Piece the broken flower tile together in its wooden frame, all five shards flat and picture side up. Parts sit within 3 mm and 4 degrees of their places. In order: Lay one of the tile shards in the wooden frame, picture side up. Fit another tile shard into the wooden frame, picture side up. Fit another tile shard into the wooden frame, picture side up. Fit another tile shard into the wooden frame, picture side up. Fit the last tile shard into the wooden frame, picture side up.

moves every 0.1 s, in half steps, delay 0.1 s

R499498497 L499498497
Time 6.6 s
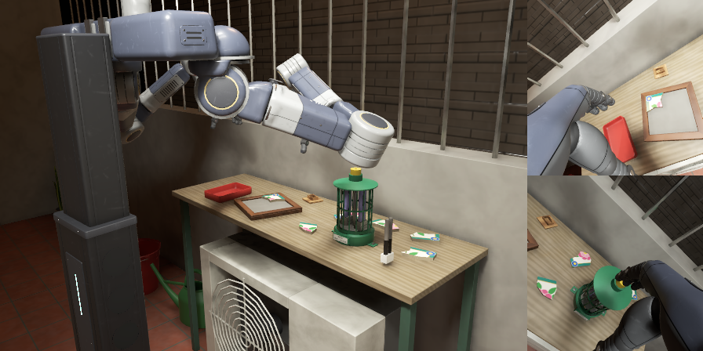C515 R536560555500600500571500571096t515488623i521606624m504606625r487607622l472604602e549540471 L467555631500600500430500429096t515512623i521394624m504394625r487393622l472396602e386551610

B501500503
B503499512
R498500499 B506498525
B510496537
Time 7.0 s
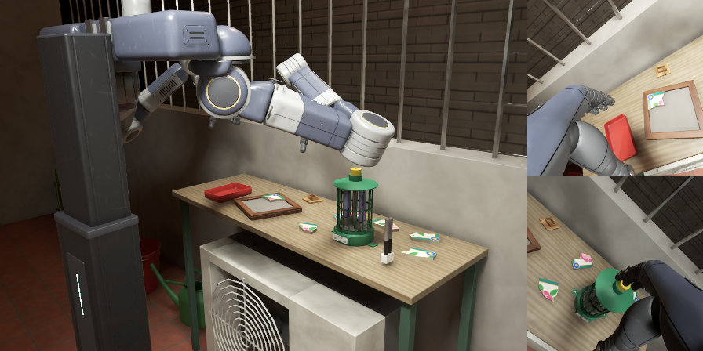C515 R535560559500600500568500574096t515488623i521606624m504606625r487607622l472604602e551540476 L463555633500600500432500426096t515512623i521394624m504394625r487393622l472396602e383551609

B513496548
B515495557
B516495564
B518495570
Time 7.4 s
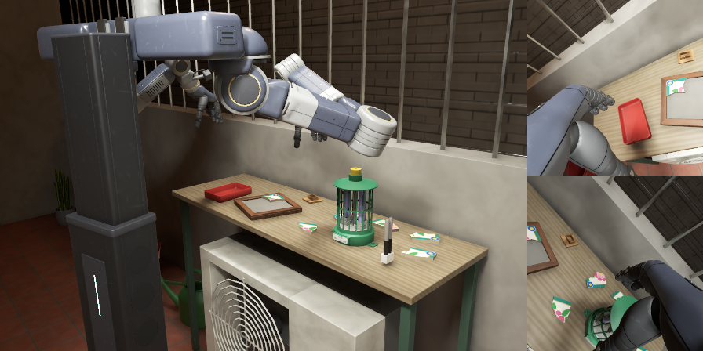C515 R530560577500600500557500582096t515488623i521606624m504606625r487607622l472604602e557540493 L448555640500600500444500417096t515512623i521394624m504394625r487393622l472396602e375551605

B519495573
B519494575
L498500499 B519494575
B519494572
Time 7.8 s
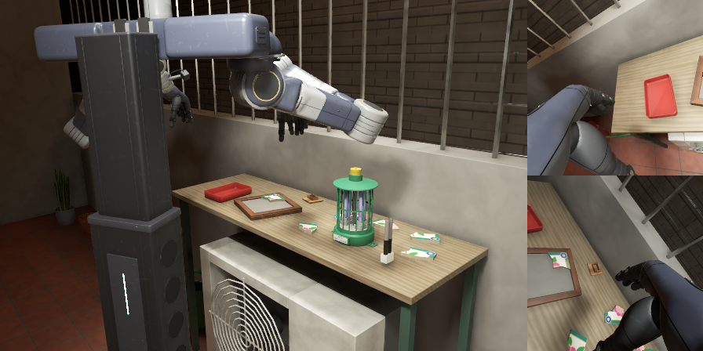C515 R514560606500600500534500594096t515488623i521606624m504606625r487607622l472604602e562540535 L419555646500600500467500406096t515512623i521394624m504394625r487393622l472396602e355551592

B518495567
B516495561
B513496553
B510496542
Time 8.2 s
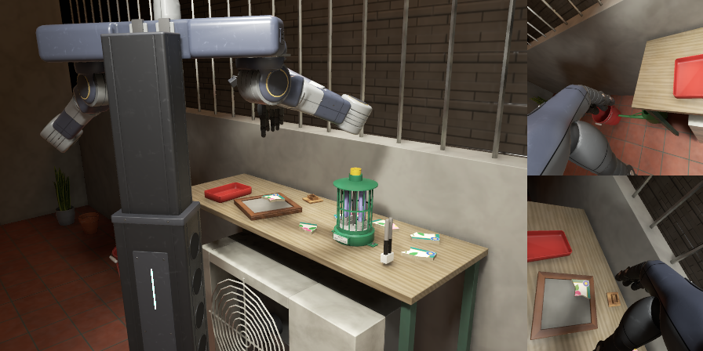C515 R498560624500600499515501599096t515488623i521606624m504606625r487607622l472604602e558540564 L397555645500600500485500401096t515512623i521394624m504394625r487393622l472396602e345551580

B508497531
B505498520
hold
hold
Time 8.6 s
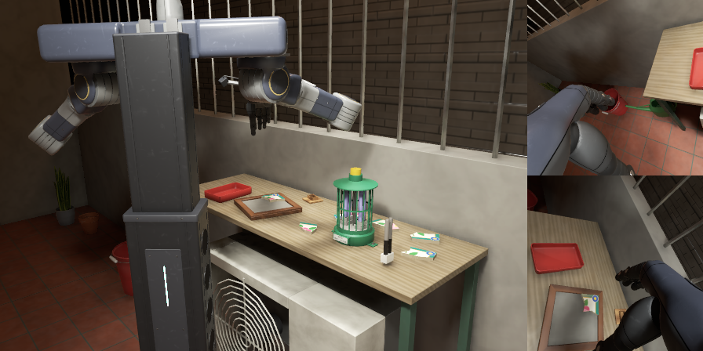C515 R492560629500600500508500600096t515488623i521606624m504606625r487607622l472604602e556540573 L390555644500600500492500400096t515512623i521394624m504394625r487393622l472396602e342551575

hold
hold
hold
hold
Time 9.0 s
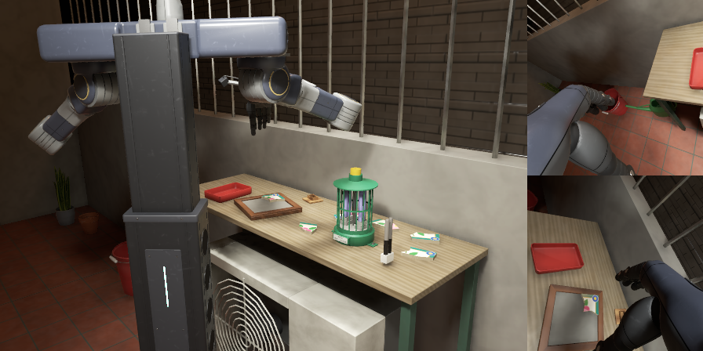C515 R492560629500600500509500600096t515488623i521606624m504606625r487607622l472604602e556540573 L390555644500600500492500400096t515512623i521394624m504394625r487393622l472396602e342551575

hold
Ri501500500r500492501l500499501
Ri502500500m501500500r500462496l502480507
Rm502500500r502437471l505448498
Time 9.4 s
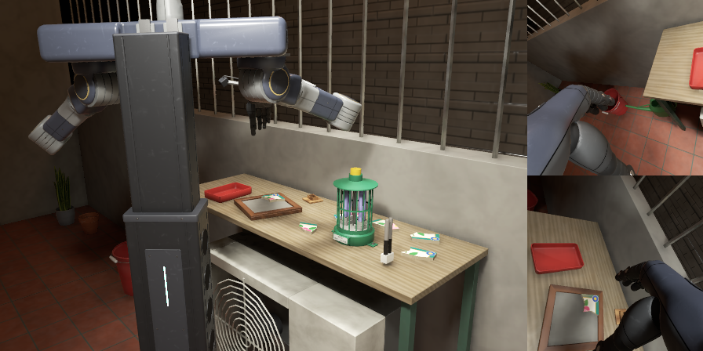C515 R492560629500600500509500600096t515488623i522605624m504606625r487602622l472603603e556540573 L390555644500600500492500400096t515512623i521394624m504394625r487393622l472396602e342551575

Ri502500500m502500500r502445450l507437472
Rr502471451l505457452
Rr501494471l503484462
Rl500499483
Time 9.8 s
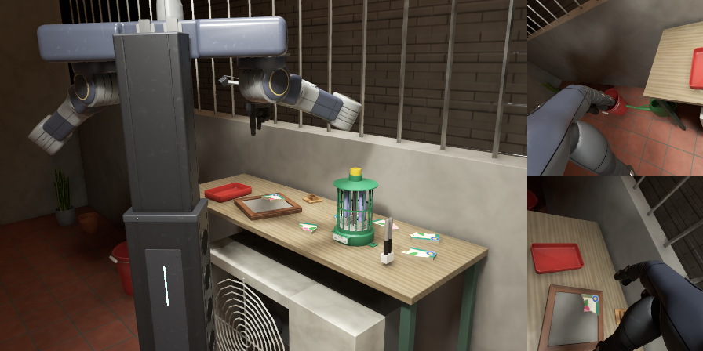C515 R492560629500600500509500600096t515488623i524605624m506606625r489540572l479538571e556540573 L390555644500600500492500400096t515512623i521394624m504394625r487393622l472396602e342551575

Rr501501497l500501495
R514498492t500508501i500489501m500492500r500501498l500501496
R536498481500502500500t500512501i500485501m500488500
R565498470500506500500t500512501i500486500m500488500
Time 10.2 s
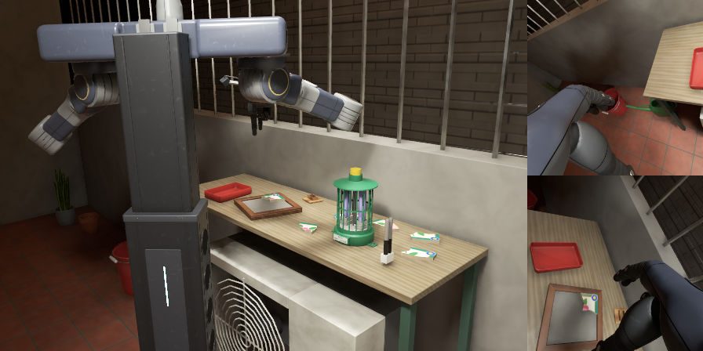C515 R495560628500600500509500600088t515495624i524595626m506600625r490540566l478539560e558541570 L390555644500600500492500400096t515512623i521394624m504394625r487393622l472396602e342551575

R592500457500508500500t500512500i500496500m500488500e543518410
R606500449502508501500t500506500i500495500m500495500e543520385
R611498445502508501500t500506500i500497500m500495500e533520374
R610498442500510500500t500504500i500498500m500499500e520520374
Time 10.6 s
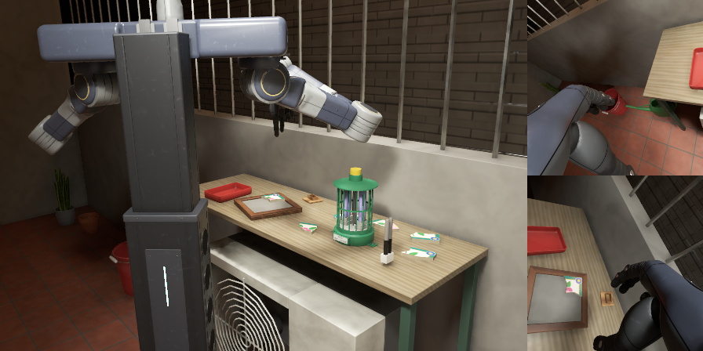C515 R514560619499600500515500599069t515505624i524589625m506590625r490540566l478539560e565544553 L390555644500600500492500400096t515512623i521394624m504394625r487393622l472396602e342551575

R608500441498510499500t500511500i500496500m500495499r500500498l501500498e505520375
R605500439499508497500t500502500i500498500m500499500r500500501l501500500e492520379
R604498436501508498500t500498500i500499500m500499500r500500501e480520384
R602498431500510500500t500495500l500500501
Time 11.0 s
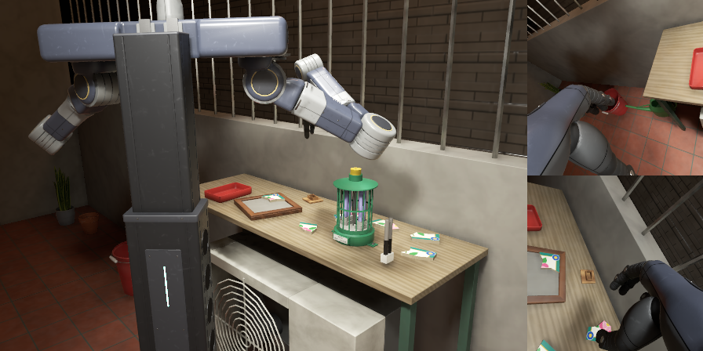C515 R538560605500600501521499598060t515511624i524585625m506587625r490540565l479539559e566549524 L390555644500600500492500400096t515512623i521394624m504394625r487393622l472396602e342551575

R600498427500510500500e452542421
R597500423500510500500i500501500e436568458
R595500420498510499500e434572487
R590500415498510499500e442564509
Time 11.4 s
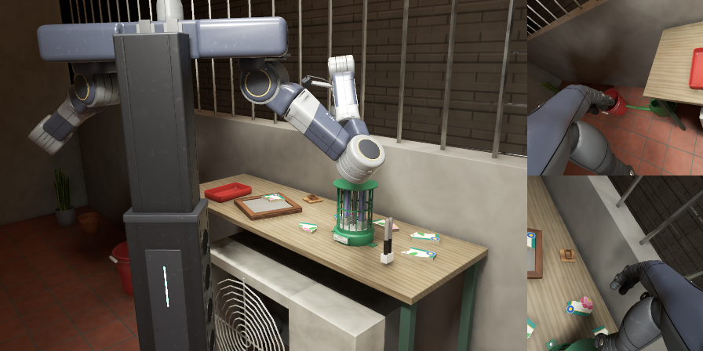C515 R560560589499600502529499596064t515507624i524586625m506587625r490540566l479539560e555559506 L390555644500600500492500400096t515512623i521394624m504394625r487393622l472396602e342551576

R587500413498510499500e453552520
R583502409498508499500e468536521
R582500406498508499500e483520518
R578502404498510499500e492510514
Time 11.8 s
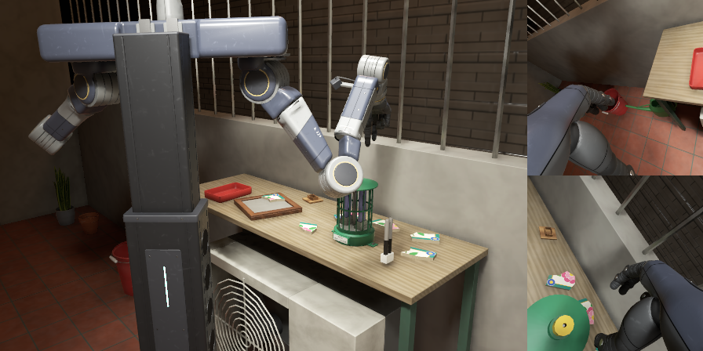C515 R579560569500600502535498594065t515507624i524586625m506587625r490540566l479539560e544571509 L390555644500600500492500400096t515512623i521394624m504394625r487393622l472396602e342551575

R577506403498510499500e499504511
R568528410498508499500e493510512
R557560422498506499500e477522517
R545588440498506499500e461532529
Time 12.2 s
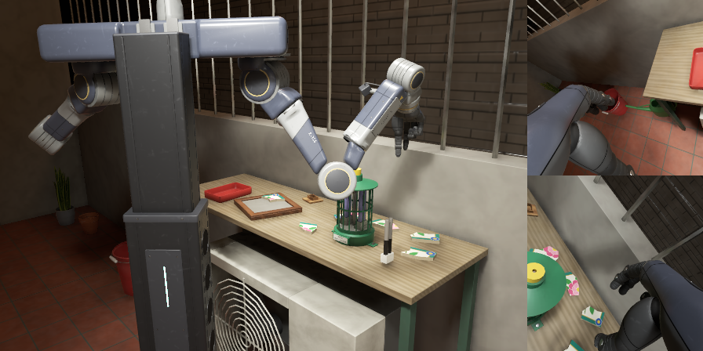C515 R596567547500600502542498591065t515507624i524586625m506587625r490540566l479539560e540575512 L390555644500600500492500400096t515512623i521394624m504394625r487393622l472396602e342551575

R533604457e454538546
R521614470498502499500e453536556
R514620478e453530556
R510620482e456524551
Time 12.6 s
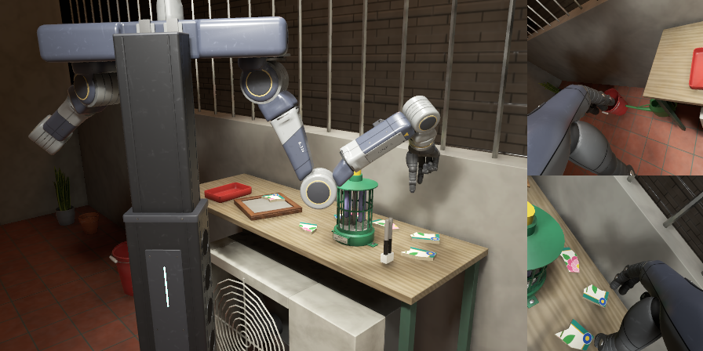C515 R601589540500600503544498590065t515507624i524586625m506587625r490540566l479539560e533581520 L390555644500600500492500400096t515512623i521394624m504394625r487393622l472396602e342551576

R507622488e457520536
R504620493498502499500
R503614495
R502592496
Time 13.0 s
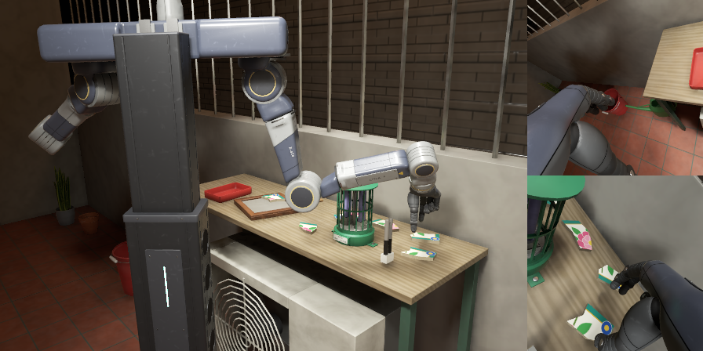C515 R603616538500600502544499590065t515507624i524586625m506587625r490540566l479539560e524585528 L390555644500600500492500400096t515512623i521394624m504394625r487393622l472396602e342551576

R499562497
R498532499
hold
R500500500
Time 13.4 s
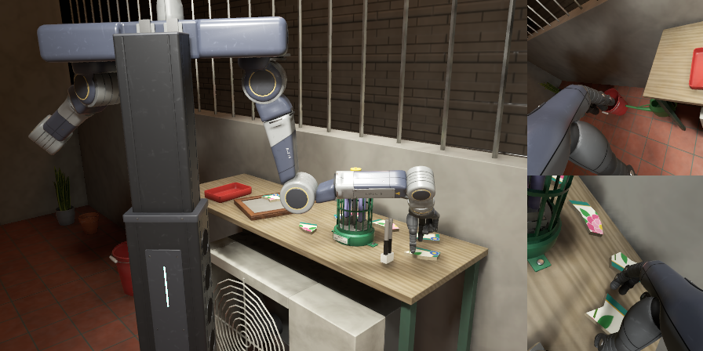C515 R603628538500600502545499589065t515507624i524586625m506587625r490540566l479539560e521586528 L390555644500600500492500400096t515512623i521394624m504394625r487393622l472396602e342551576

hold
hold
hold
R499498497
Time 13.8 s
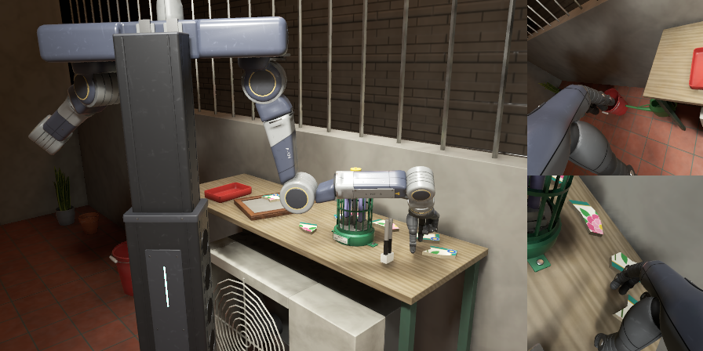C515 R603628538500600502545498590065t515507624i524586625m506587625r490540566l479539560e521586528 L390555644500600500492500400096t515512623i521394624m504394625r487393622l472396602e342551576

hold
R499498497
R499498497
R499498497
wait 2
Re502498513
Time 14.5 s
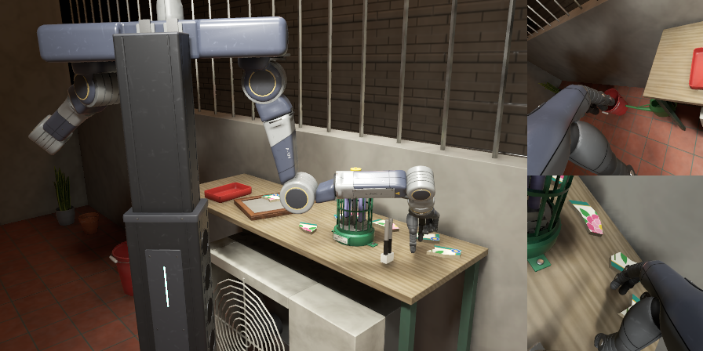C515 R603628537500600502545498589065t515507624i524586625m506587625r490540566l479539560e521586528 L390555644500600500492500400096t515512623i521394624m504394625r487393622l472396602e342551576

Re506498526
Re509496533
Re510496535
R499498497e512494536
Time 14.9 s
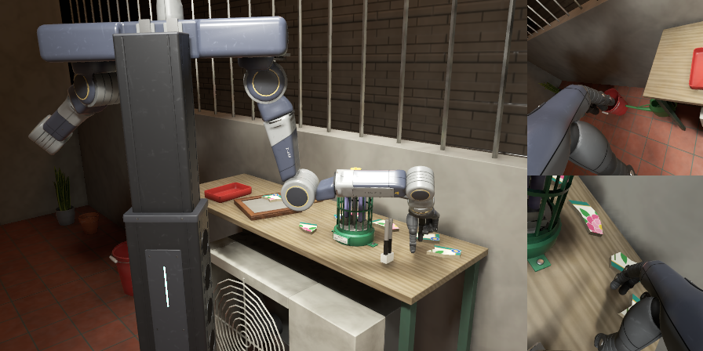C515 R603628538500600502545498589065t515507624i524586625m506587625r490540566l479539560e522586533 L390555644500600500492500400096t515512623i521394624m504394625r487393622l472396602e342551575

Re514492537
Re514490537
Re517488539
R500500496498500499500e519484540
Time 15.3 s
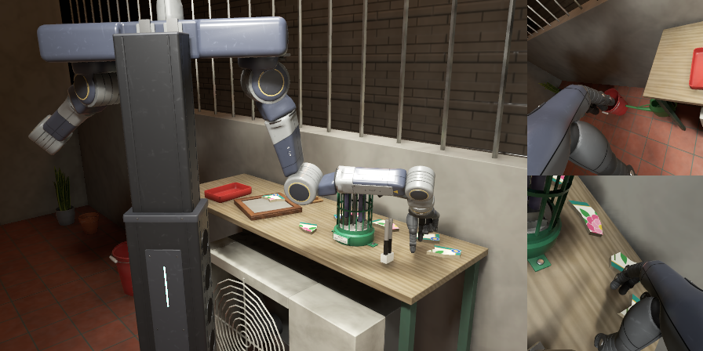C515 R603628537500600502545498590065t515507624i524586625m506587625r490540566l479539560e526583543 L390555644500600500492500400096t515512623i521394624m504394625r487393622l472396602e342551576

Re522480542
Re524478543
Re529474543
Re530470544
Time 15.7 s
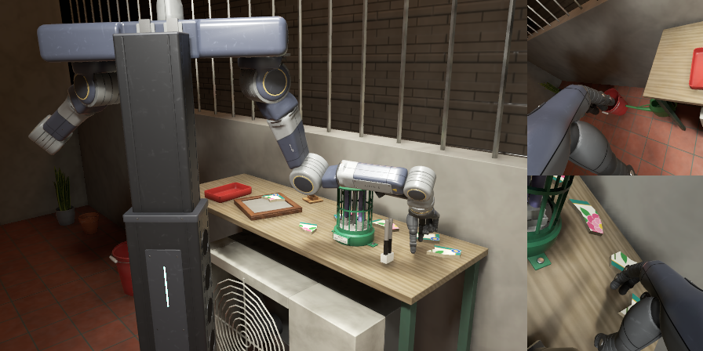C515 R603628537501600501544498590065t515507624i524586625m506587625r490540566l479539560e532578553 L390555644500600500492500400096t515512623i521394624m504394625r487393622l472396602e342551575

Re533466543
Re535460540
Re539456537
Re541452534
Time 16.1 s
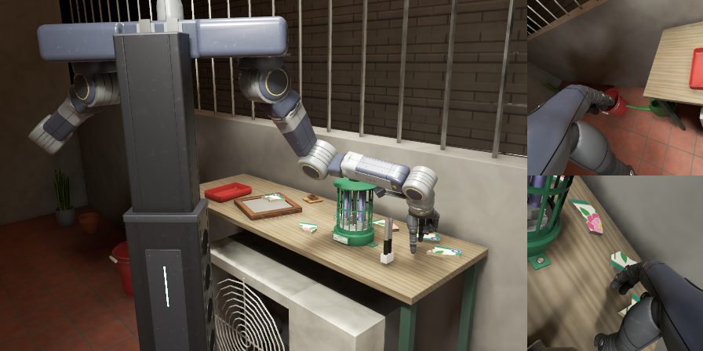C515 R603628537501600501544498590065t515507624i524586625m506587625r490540566l479539560e537572559 L390555644500600500492500400096t515512623i521394624m504394625r487393622l472396602e342551575

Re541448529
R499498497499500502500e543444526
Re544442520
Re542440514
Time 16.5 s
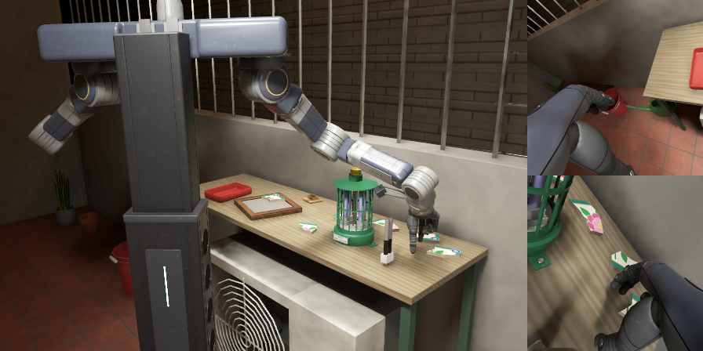C515 R603628537501600501544499590065t515507624i524586625m506587625r490540566l479539560e546561566 L390555644500600500492500400096t515512623i521394624m504394625r487393622l472396602e342551575

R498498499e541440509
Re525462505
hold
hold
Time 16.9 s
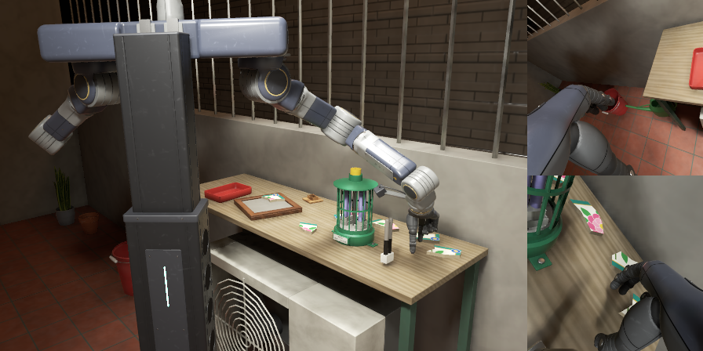C515 R603628538501600501544499590065t515507624i524586625m506587625r490540566l479539560e554549568 L390555644500600500492500400096t515512623i521394624m504394625r487393622l472396602e342551575

R524500497500504500500t500501500
R554500498500508500500t500506500i500497500m500497500r500500499l500500499
R579498498500510500500t500502500i500498500m500498500r500499500l501500500e530484466
R591500497501512498500t500505500i500497500m500497500r500500499l500500499e535482458
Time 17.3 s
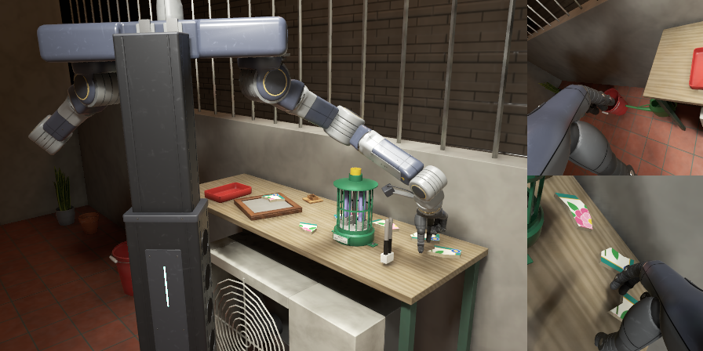C515 R613628537500600501549499587059t515510624i524585625m506585625r490540566l479539559e558548563 L390555644500600500492500400096t515512623i521394624m504394625r487393622l472396602e342551575

R572500499501510498500t500498500i500501500m501500500r500500501l501500500
R539500499501506498500i500501500
R516500500501504498500i500501500
hold
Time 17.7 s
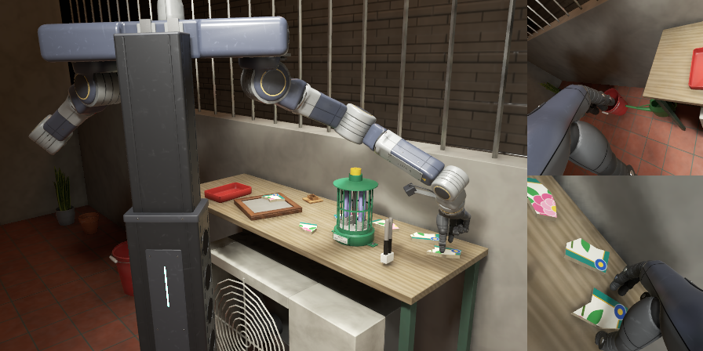C515 R624628537501600502553498585061t515509624i524585625m507585625r490540566l479539559e562546557 L390555644500600500492500400096t515512623i521394624m504394625r487393622l472396602e342551575

hold
Rm499500500
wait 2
R496498498
hold
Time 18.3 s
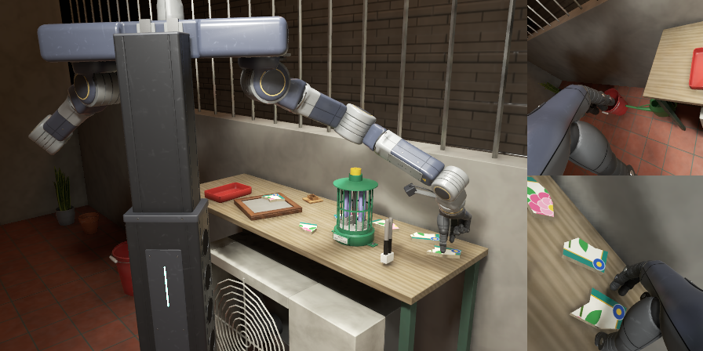C515 R624628537501600502554498584061t515509624i524585625m506585625r490540566l479539559e562546558 L390555644500600500492500400096t515512623i521394624m504394625r487393622l472396602e342551575

hold
hold
R500508500500498500500
R502516501499498502500
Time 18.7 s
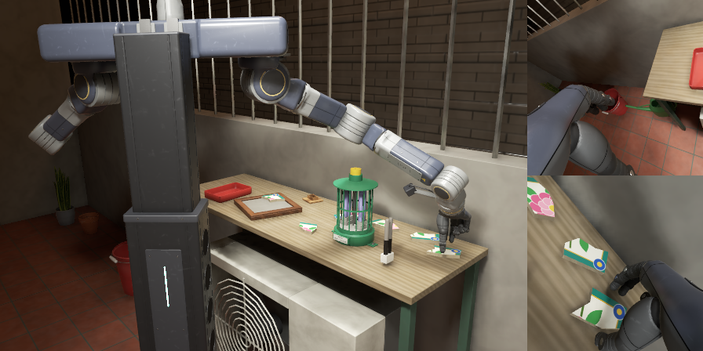C515 R624629537501600502553498585061t515509624i524585625m506585625r490540566l479539559e562547557 L390555644500600500492500400096t515512623i521394624m504394625r487393622l472396602e342551575

R502520501t500505500i500498500m500498500r500500499
R501520498t500503500i500497500m500497500
R499518497t500503500i500498500m500498500
R498512499t500508500i500495500m500496500r500500498l500500498
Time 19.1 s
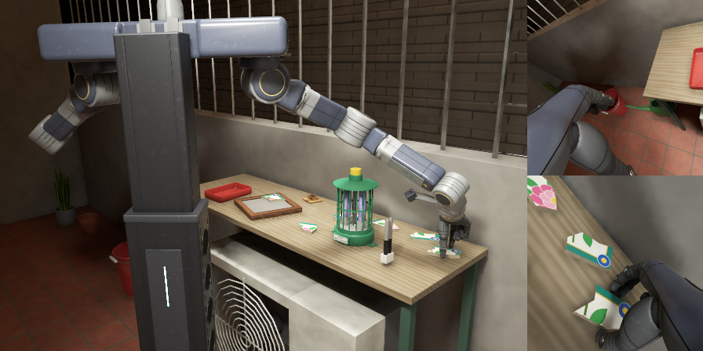C515 R625633538500600501553499585056t515512624i524583625m506583625r490540566l479539559e562549555 L390555644500600500492500400096t515512623i521394624m504394625r487393622l472396602e342551575

R498506499t500502500i500499500m500499500r500500501l499500500
Rt500507500i500497500m500497500r500500499l500500499
Rt500510499i500496500m500495499r500500497l500500498
Rr500500497
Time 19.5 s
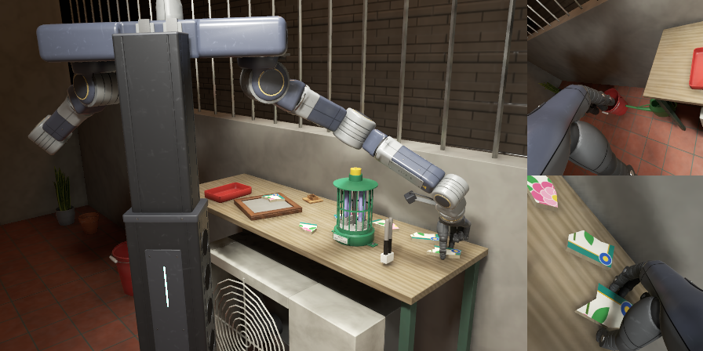C515 R625634537500600501553499585051t515514625i524580625m506580625r490540565l479539558e562549555 L390555644500600500492500400096t515512623i521394624m504394625r487393622l472396602e342551575

Rt501515498i499493499m500493499r500500497l501501497
R498502499t501513498i499493499m500493499r500500497
R498498499t501514498i499492499m500493499l501501498
R498488499m500493499r500500497l500500498
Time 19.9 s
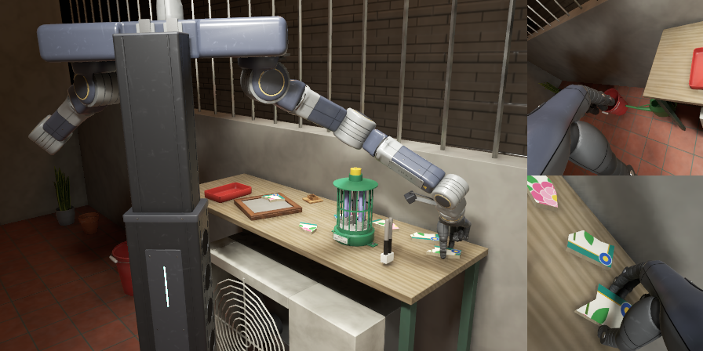C515 R625634537500600501553499585045t515518624i523578625m506578625r490540561l479540555e562549555 L390555644500600500492500400096t515512623i521394624m504394625r487393622l472396602e342551575

R500468500t501514498r500501497l500500498e504482514
R500452500e505474521
R498450499r500501498l500501498e505476521
R497456496
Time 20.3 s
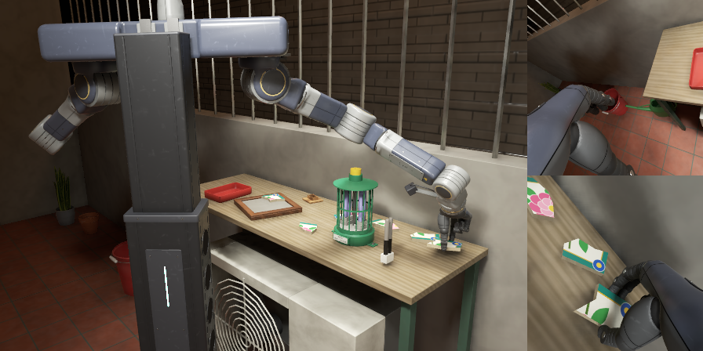C515 R625627538500600501553499585045t515518624i523577625m506578625r490541558l479540553e562546558 L390555644500600500492500400096t515512623i521394624m504394625r487393622l472396602e342551575

R498472499
Rr499501499l500501499
hold
R499500497
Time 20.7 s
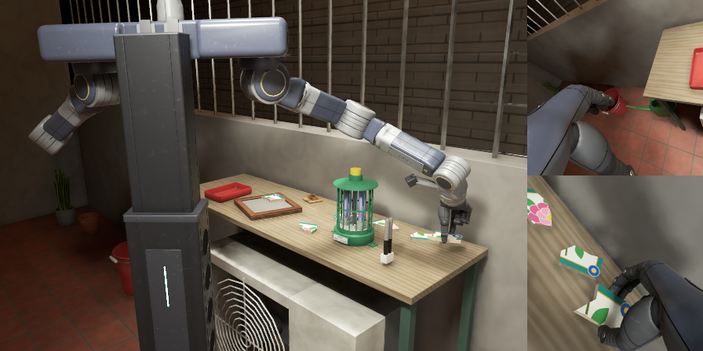C515 R625622538500600501553499585045t515518624i523577625m506578625r490541557l478541551e562544560 L390555644500600500492500400096t515512623i521394624m504394625r487393622l472396602e342551576

Rm500493498r500501499
hold
R498484499
R498460499
